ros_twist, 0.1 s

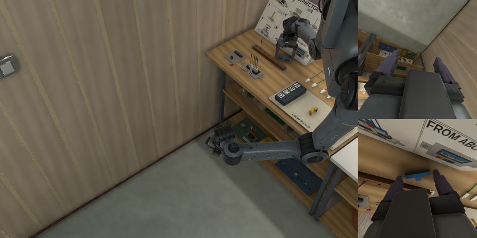R 111 -671 36, 0 0 -100, -95 30 0, 81. L 446 103 136, 10 -28 -95, 90 -39 21, 94. Base. Camera 424 1053 1496, 12 -63 -76, -99 -12 -6

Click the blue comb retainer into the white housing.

right_twist: {linear: {x: -0.001, y: 0.002, z: -0.052}, angular: {x: 0.00, y: 0.00, z: 0.00}}
right_gripper: {position: 0.080}
left_twist: {linear: {x: 0.000, y: 0.000, z: 0.000}, angular: {x: 0.00, y: 0.00, z: 0.00}}
left_gripper: {position: 0.094}
cmd_vel: {linear: {x: 0.000, y: 0.000}, angular: {z: 0.00}}
